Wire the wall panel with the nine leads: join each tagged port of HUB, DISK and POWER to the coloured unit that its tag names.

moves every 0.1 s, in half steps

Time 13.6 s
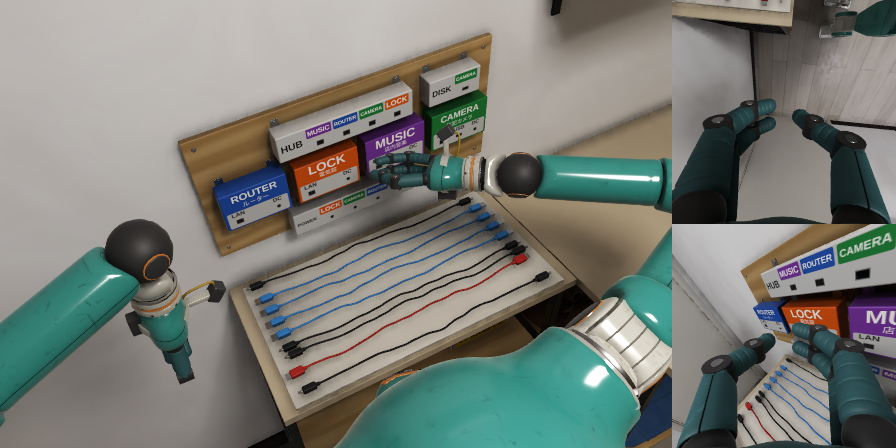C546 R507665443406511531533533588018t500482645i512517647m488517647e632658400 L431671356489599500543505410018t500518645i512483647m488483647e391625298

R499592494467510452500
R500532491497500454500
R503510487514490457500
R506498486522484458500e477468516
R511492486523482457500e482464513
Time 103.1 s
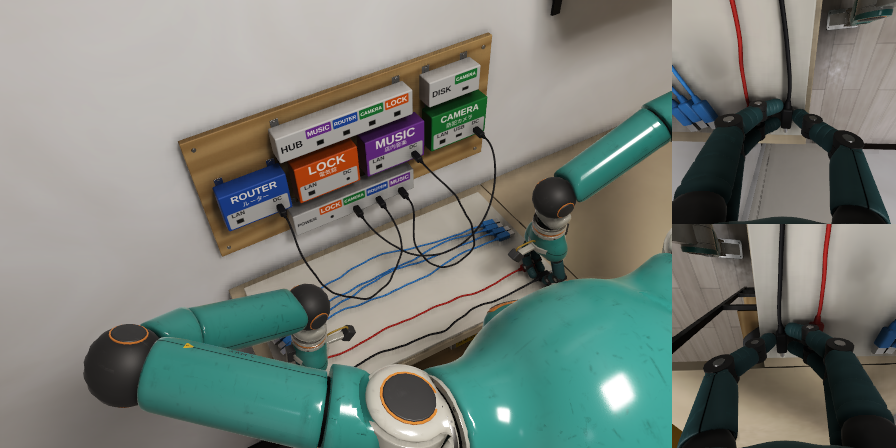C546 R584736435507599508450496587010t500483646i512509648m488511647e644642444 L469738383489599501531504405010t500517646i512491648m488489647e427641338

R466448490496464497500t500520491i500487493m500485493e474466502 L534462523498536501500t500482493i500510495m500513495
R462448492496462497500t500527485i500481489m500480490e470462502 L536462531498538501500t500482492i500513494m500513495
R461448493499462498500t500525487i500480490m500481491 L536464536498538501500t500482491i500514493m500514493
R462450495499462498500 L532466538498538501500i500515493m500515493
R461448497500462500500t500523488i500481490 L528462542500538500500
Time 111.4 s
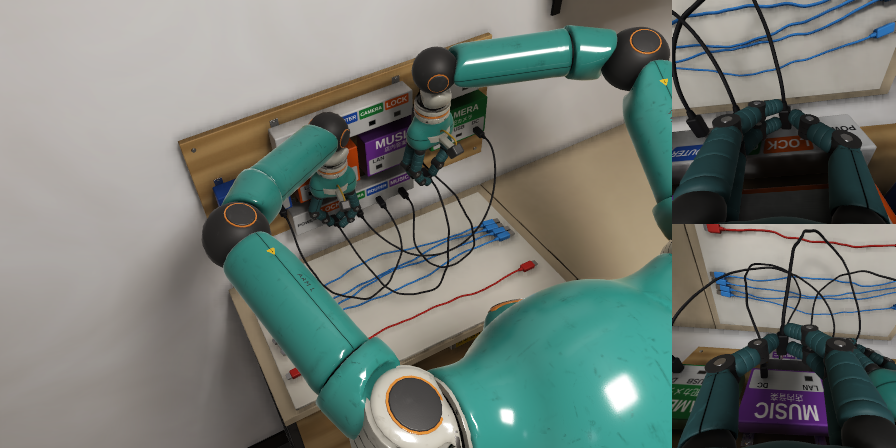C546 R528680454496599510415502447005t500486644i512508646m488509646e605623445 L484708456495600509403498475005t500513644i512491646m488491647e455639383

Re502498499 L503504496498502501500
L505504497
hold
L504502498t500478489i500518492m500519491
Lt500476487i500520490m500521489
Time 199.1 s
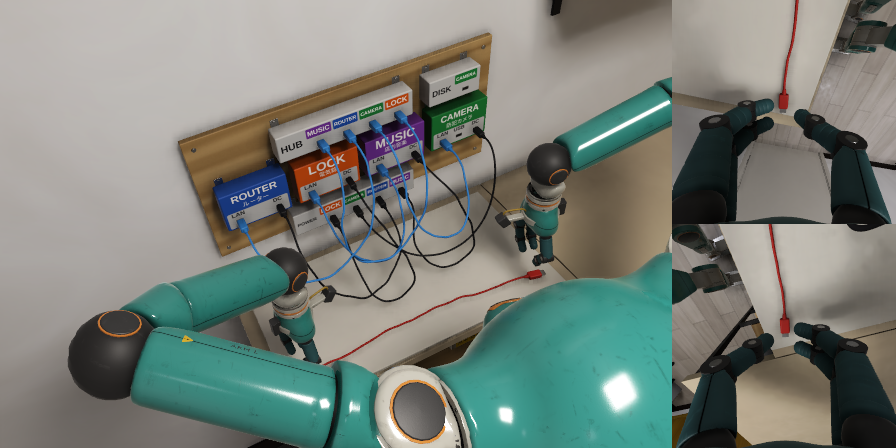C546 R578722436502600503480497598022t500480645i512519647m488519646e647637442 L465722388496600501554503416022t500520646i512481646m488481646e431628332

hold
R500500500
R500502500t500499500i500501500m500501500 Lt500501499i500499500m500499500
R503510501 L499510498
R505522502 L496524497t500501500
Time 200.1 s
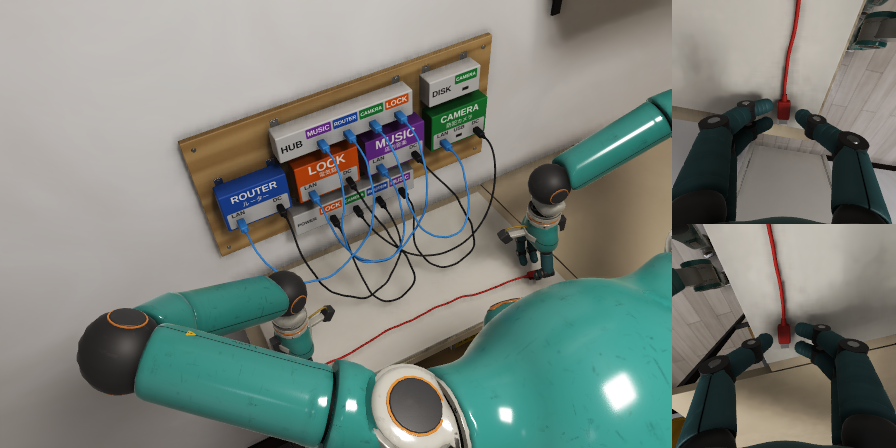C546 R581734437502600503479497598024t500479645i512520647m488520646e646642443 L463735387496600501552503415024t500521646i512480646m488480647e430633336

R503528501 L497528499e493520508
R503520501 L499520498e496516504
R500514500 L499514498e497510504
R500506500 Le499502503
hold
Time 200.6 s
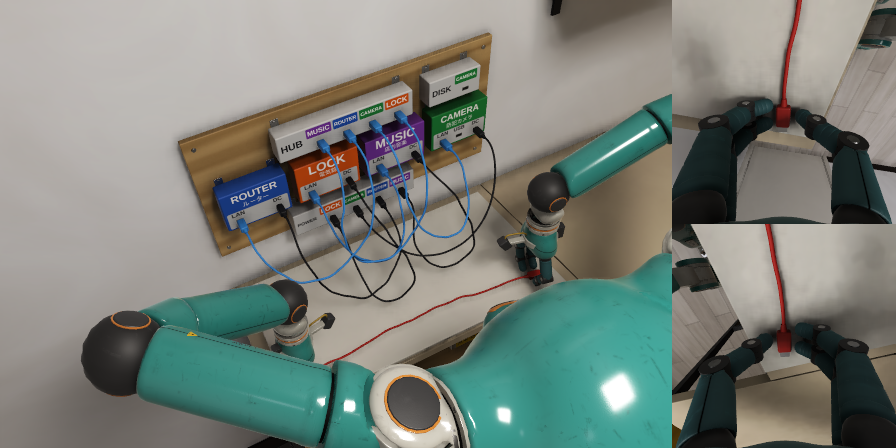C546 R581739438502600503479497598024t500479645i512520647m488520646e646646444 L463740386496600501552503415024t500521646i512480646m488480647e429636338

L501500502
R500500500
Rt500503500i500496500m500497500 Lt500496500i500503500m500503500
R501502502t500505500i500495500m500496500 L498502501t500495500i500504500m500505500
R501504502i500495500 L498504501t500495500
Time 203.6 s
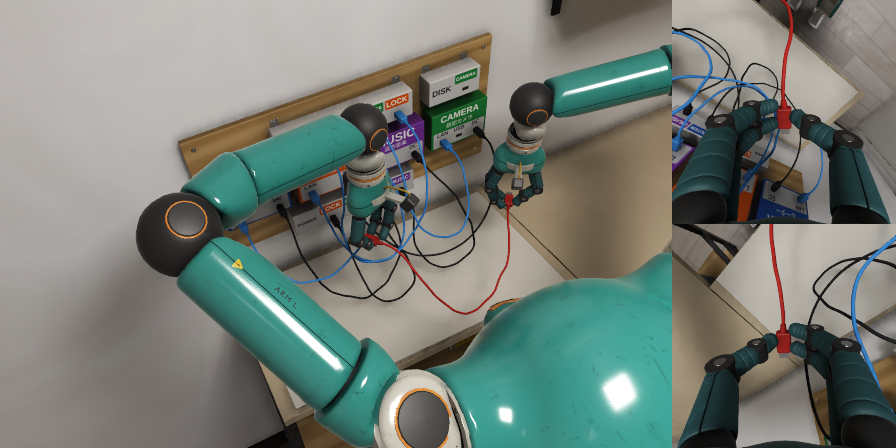C546 R568699454496600509402494517011t500485645i512513646m488514646e644629440 L503677416500600505440504420011t500515645i512486646m488487646e449610358

R480464532502462499500 L551450562500538500500e546490553
R481466534502462499500 L548450565502538499500e548494552
R479466535502462499500 L546450566502538499500e554496554
R479470535502462499500 L544452565500538500500e555500553
R478474538502462499500 L543450568502538499500e559502551
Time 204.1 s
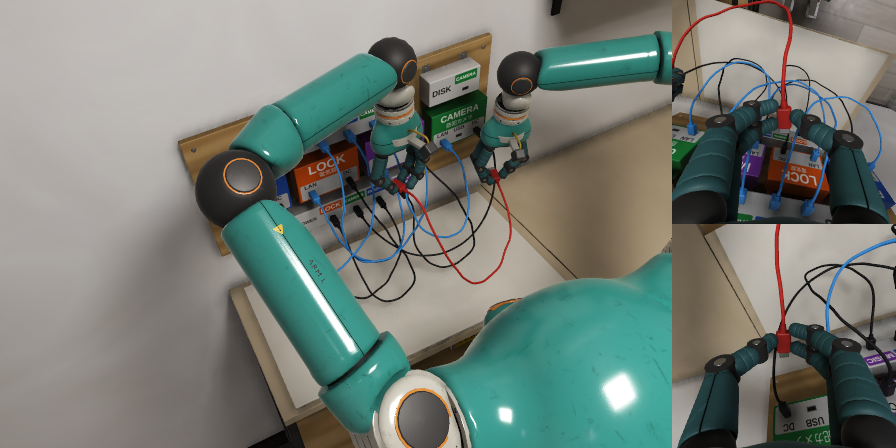C546 R562690463493599508402495481011t500485645i512513646m488514646e640628442 L516664434503600504416505446011t500515645i512486646m488487646e464609373

R480478541502462499500 L541450569502536499500e566504552
R478482542502462499500 L537452571501534502500t500485494i500512495m500512495e574506550
R475484553503466501500 L524460566503524501500t500483492i500514494m500514494e566504539
R471492559500474500500 L510476555502510499500t500485494i500512495m500512495
R478498546500486500500 L498490537
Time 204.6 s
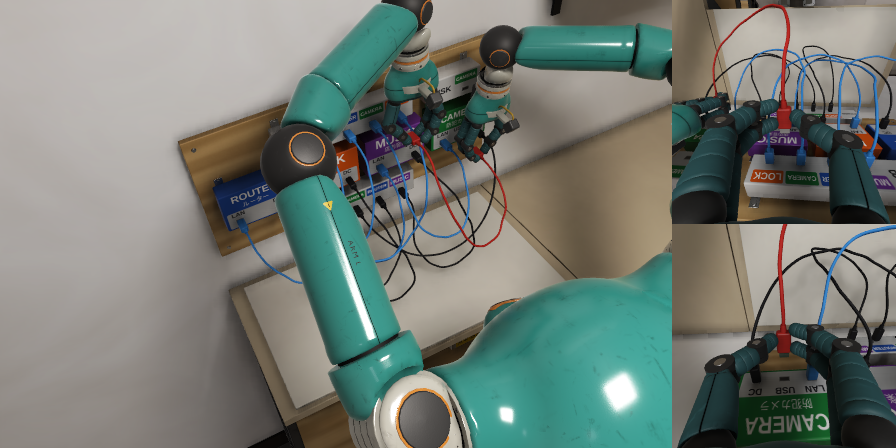C546 R556686475491599507411495455011t500485645i512513646m488514646e632629445 L523654449504600504407505465011t500515645i512486646m488487646e481610385

R488502526m500490496 L495498518t500487495i500510496m500510496
R496500511503498501500
hold
Lt500486494
L498500501
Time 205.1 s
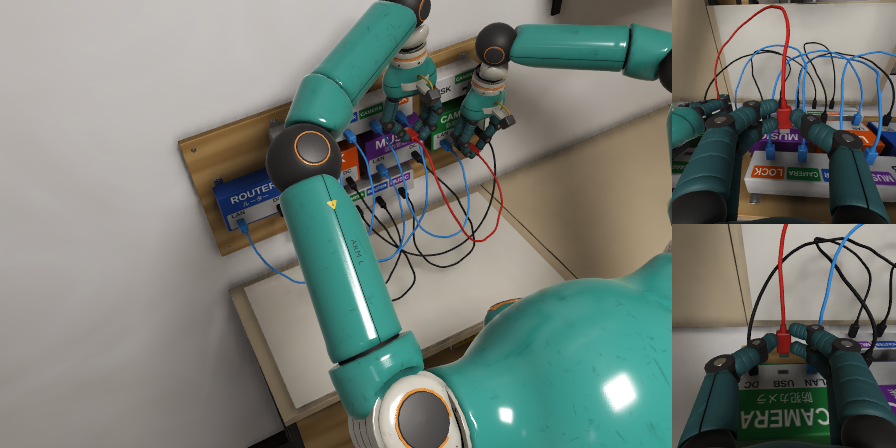C546 R554686479491599508412495452011t500485645i512513646m488514646e629630446 L522654452504600505407505465011t500515645i512486646m488487646e483611386

L498500501500502500500
hold
R497500504
R495498512497502499500
R492498520
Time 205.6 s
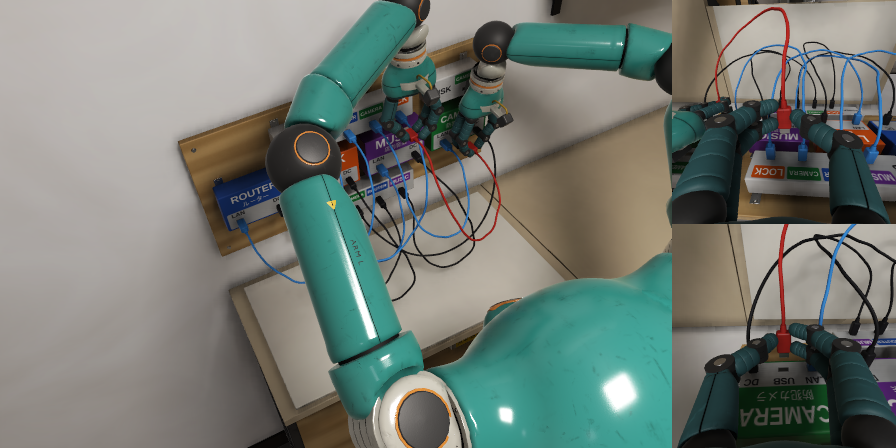C546 R554686481491599507412495453011t500485645i512513646m488514646e628630446 L522654452504600505406505465011t500515645i512486646m488487646e483611386

R489498523498504501500
R489498523
R493498517
R495500512
R496500511501502502500
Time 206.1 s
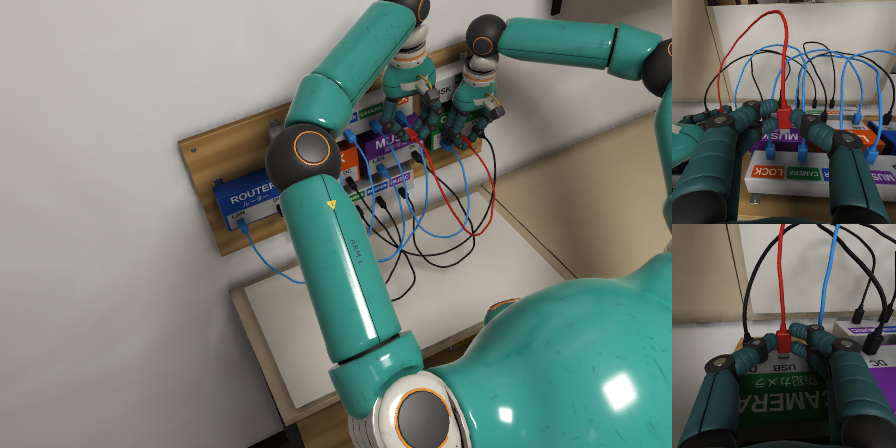C546 R551686485491599506411494455011t500485645i512513646m488514646e624631447 L522654452504600505406505465011t500515645i512486646m488487646e483611386

R496498511
R496498511t500516493i500489496m500489495
R496500511503500501500t500518492i500487495m500487494
R496500511t500519490i500485494m500486493 L499502503
Rt500519491
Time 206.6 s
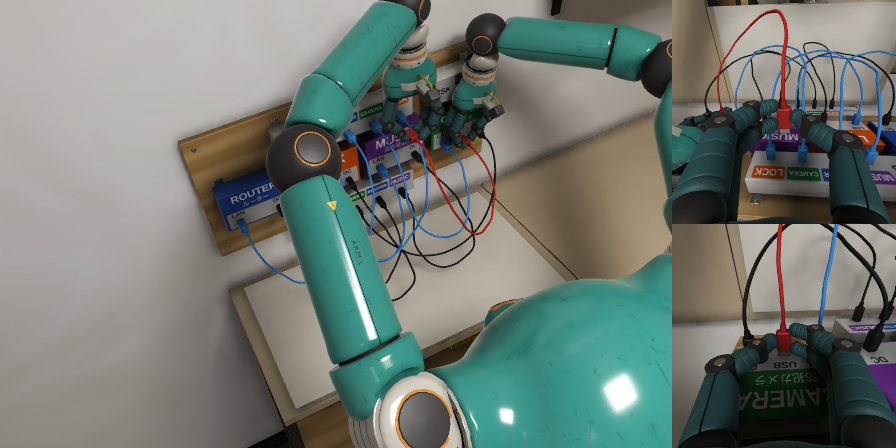C546 R551685486490599506411494455011t500485644i512513646m488514646e623631447 L523654451504600505406505465011t500515645i512486646m488487646e483611386

hold
hold
R494498514504502503500t500522489i500482492m500483492
R493498521506502504500t500528484i500477489m500478489
R492498524m500477489
R491498527t500529483i500476488m500478489
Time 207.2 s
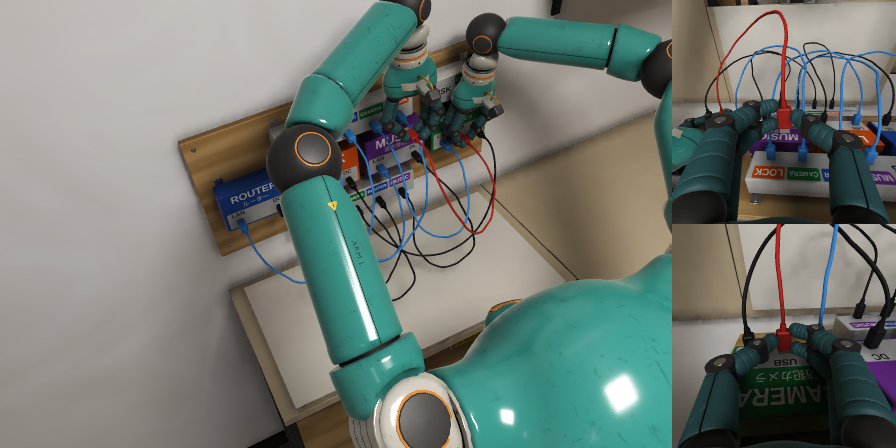C546 R551685487490599508411494455010t500486644i512513646m488514646e623631447 L523653451504600505406505465011t500515645i512486646m488487646e483611386

R489500528504504504500
R490498529507504505500
R491498527506502504500
R491500522
R496502513500500500500
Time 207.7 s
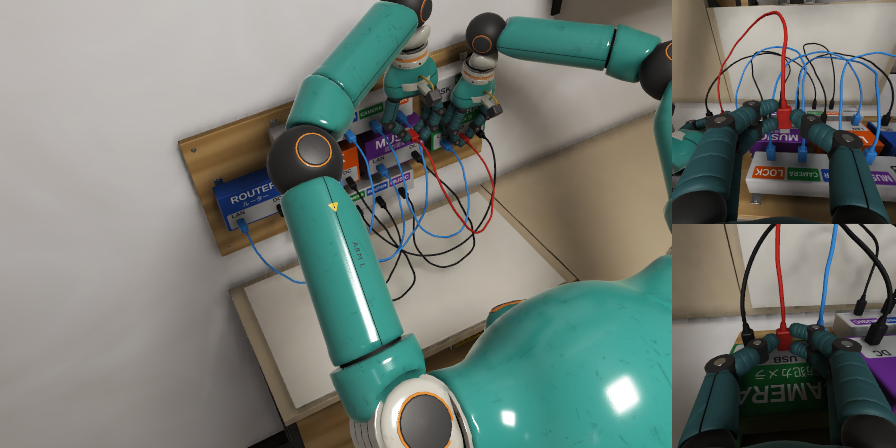C546 R551685488489599509411494456010t500486644i512514646m488513645e623632448 L523653451504600505406505465011t500515645i512486646m488487646e483611386

R499502503498498496500e495492498
R499504498498500496500
R499504498499500498500
hold
hold
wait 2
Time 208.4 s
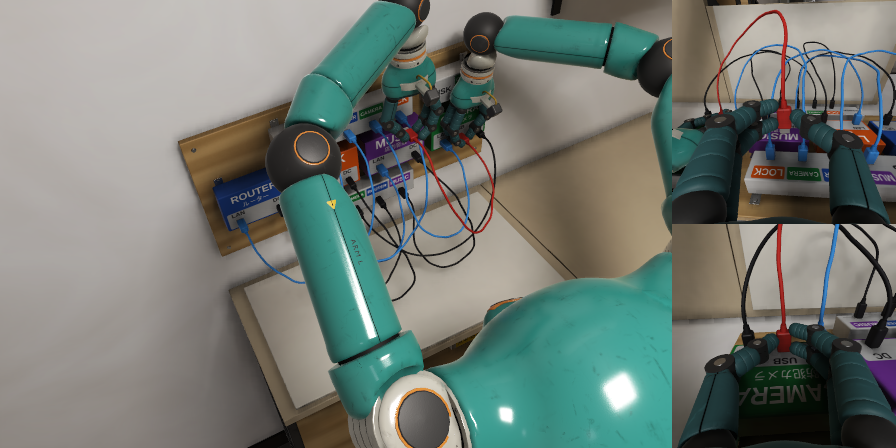C546 R551685487491599507411495455010t500486644i512513646m488513645e622631447 L522654452504600504406505465011t500515645i512486646m488487646e483611386

Rt500517492i500486494m500487495
Rt500502500i500499500m500499500
R500502500499500498500t500499500i500501500m500501500
Rt500498500i500502500m500502500
Ri500502500m500502500
hold
Rt500499500
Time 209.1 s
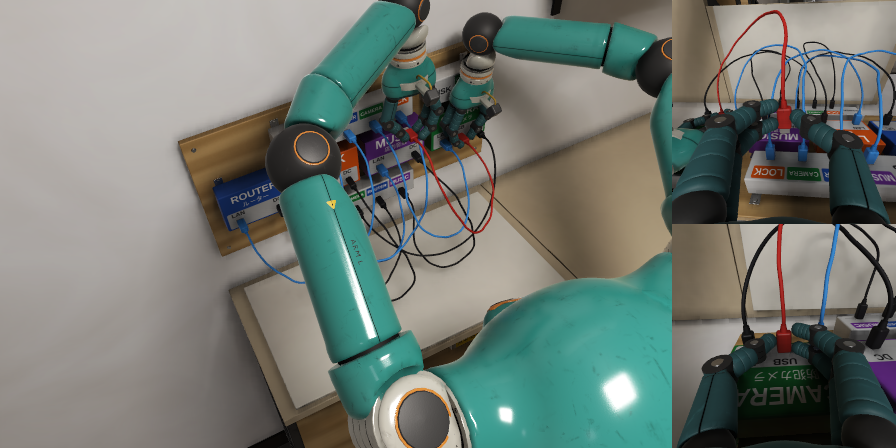C546 R551686487491599507411495455017t500483645i512517646m488516646e622631447 L522654452504600504406505465011t500515645i512486646m488487646e483611386

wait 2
Rt500501500
R503492496
R507480487
R517474471t500499500i500501500
R531476451500504500500t500498500i500502500m500501500
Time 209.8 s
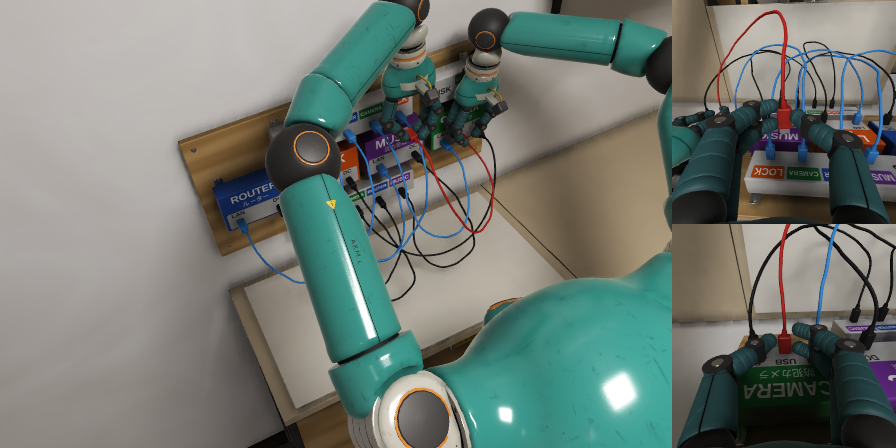C546 R553682483491599507411495455017t500483645i512517647m488517646e625629446 L522654452504600504406505465011t500515645i512486646m488487646e483611386

R548492440500510500500t500497501m500502501
R567516442501520502500e580494476
R577538448501528502500e589500467
R582548455500532500500m500501500
R583556456500532500500
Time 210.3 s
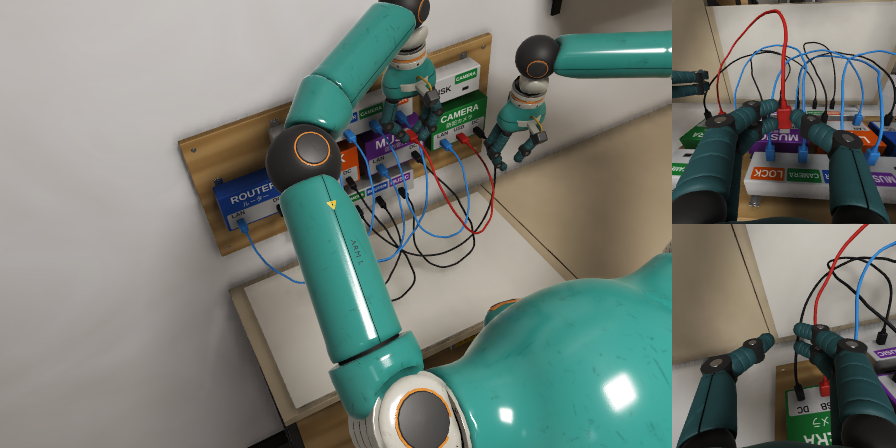C546 R571688470493599510404495473021t500481645i512518647m488518647e646629439 L522654452504600504406505465011t500515645i512486646m488487646e482612386

R582550459503534501500
R583556456502534499500
R581556457502532499500
R581554460502532499500
R575550463502530499500
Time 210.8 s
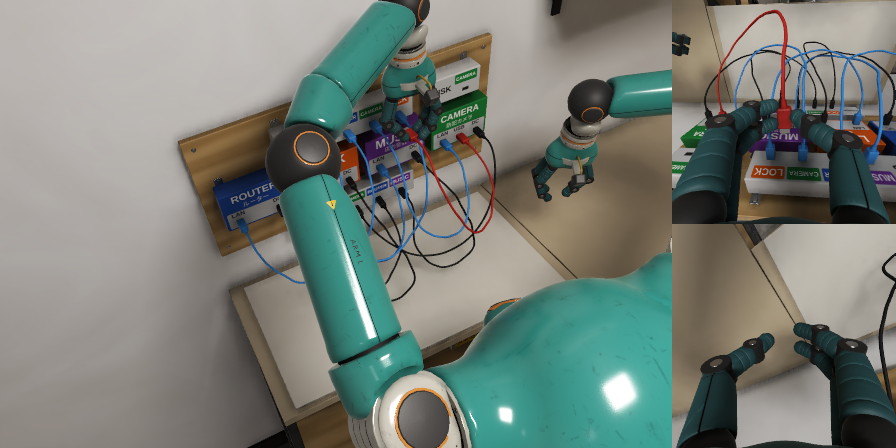C546 R593703459496599514400495504021t500480645i512519647m488519647e666633427 L522654452504600504406505465011t500515645i512486646m488487646e483611386

R561540470500524500500
R536524482500514500500
R514510493500506500500
R504504498499502498500
hold
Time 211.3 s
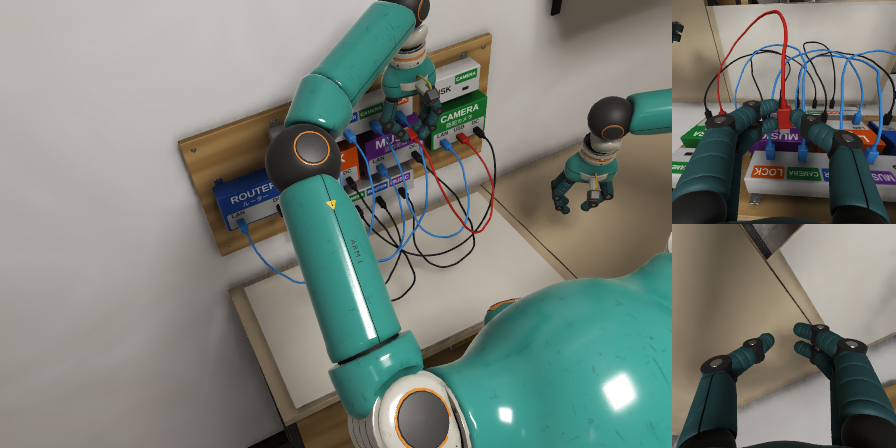C546 R602709454498599515401495517021t500480645i512519647m488519647e672635421 L522654452504600504406505465011t500515645i512486646m488487646e483611386

hold
hold
hold
R496500502 L497500499500498500500 B500500499
R495500503 L495500498 B500500497
R492500502500498500500 L492500497 B500500495
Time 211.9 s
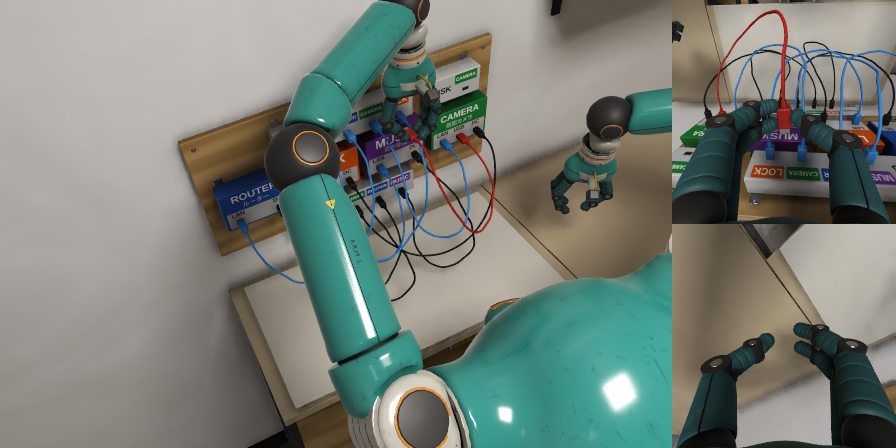C546 R602709454498599515402496517021t500480645i512519647m488519647e672635421 L522654452504600505406505465011t500515645i512486646m488487646e482611386

R490500503 L489500496500498500500 B500500494
R487500504500496500500 L487500496500496500500 B500500493
R485500505500496500500 L484500495500496500500 B500500491
R482500504500496500500 L483500493500496500500 B500500489
R480500505500496500500 L483500493500496500500 B500500488
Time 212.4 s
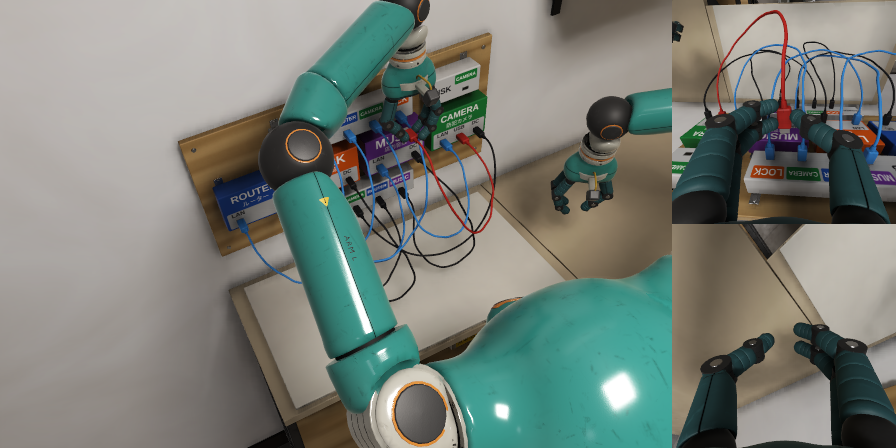C546 R602709454498599514401496517021t500480645i512519647m488519647e672635421 L522654452504600505406505465011t500515645i512486646m488487646e480611387

R479500506500494500500 L479500493500494500500 B500500487
R477500507500494500500 L476500492500494500500 B500500486
R473500509501494502500 L475500490500494500500 B500500484
R471500510501494502500e480494519 L472500489500494500500 B500500483
R470500508500492500500e475490521 L471500487500492500500 B500500482
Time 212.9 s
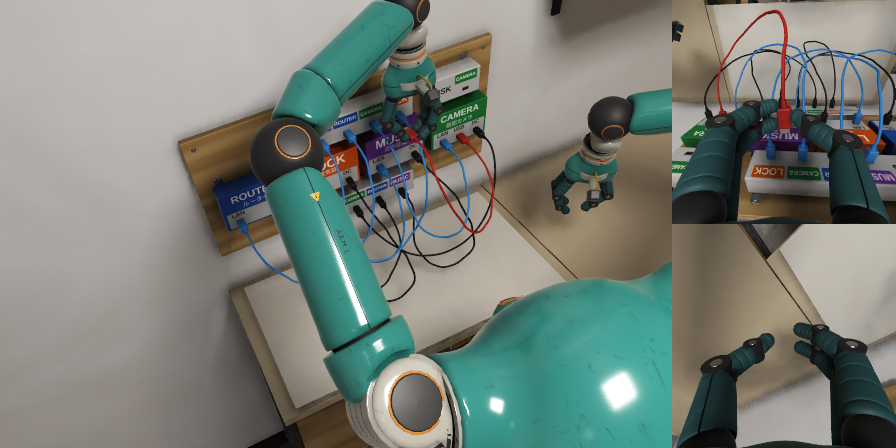C546 R602709454498599515402495517021t500480645i512519647m488519647e672635420 L522654452504600505406505465011t500515645i512486646m488487646e477611389

R469498509500492500500 L470500488500492500500 B500500481
R467500510500492500500 L467500487498492501500e478492482 B500500480
R465500511500492500500 L467500487498492501500 B500500479
R465500511500492500500 L466500486500492500500 B500500478
R463500512500492500500 L463500485500492500500 B500500477
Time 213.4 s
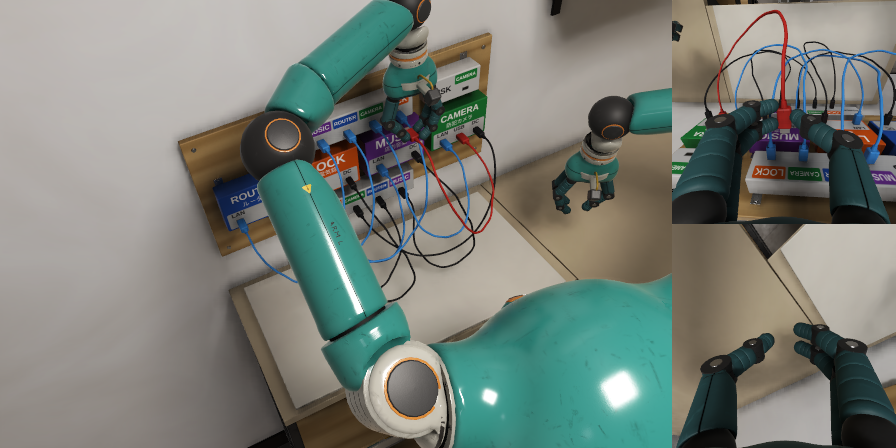C546 R602709454498599515402496517021t500480645i512519647m488519647e672634419 L523654452504600505406505465011t500515645i512486646m488487646e474610391

R461500511500490500500 L462500486500492500500 B500500477
R461500511500490500500 L462500486500490500500 B500500477
R461500511500492500500 L462500486500490500500 B500500476
R462500512500492500500 L462500486500490500500 B500500475
R461500511500490500500 L462500486500490500500 B500500475
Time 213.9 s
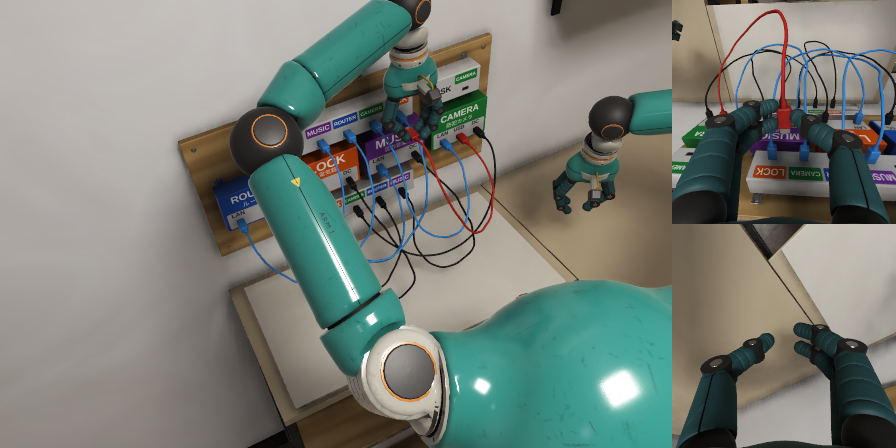C546 R603709454499599514402496518021t500480645i512519647m488519647e671634417 L523654452504600505406505466011t500515645i512486646m488487646e471610395

R459500512500490500500 L461500484498490501500i500511495e471496477 B500500476
R459500512500490500500 L461502484498492501500e471496477 B500500476
R460500513501490502500 L462500486500492500500e469500478 B500500475
R462500512501490502500 L462500486500490500500e468500476 B500500475
R462500512500490500500 L463500485500490500500 B500500476
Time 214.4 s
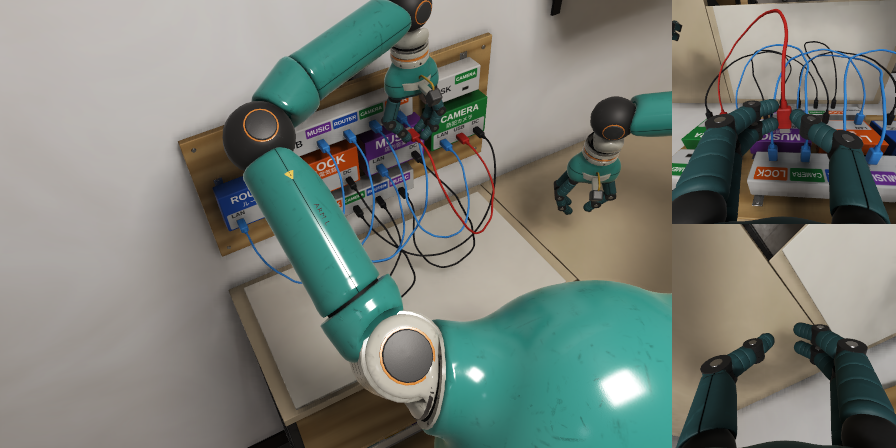C546 R603709454498599514402495517021t500480645i512519647m488519647e671635414 L523654452504600505406505466011t500515645i512486646m488487646e468610398

R462498512500492500500 L463498485500490500500 B500500477
R461502511500492500500 L462502486500490500500 B500500477
R462500510500490500500 L462500487500492500500 B500500477
R465500511500490500500e471496519 L465500488500492500500 B500500478
R468500512500492500500 L467500487498492501500 B500500479
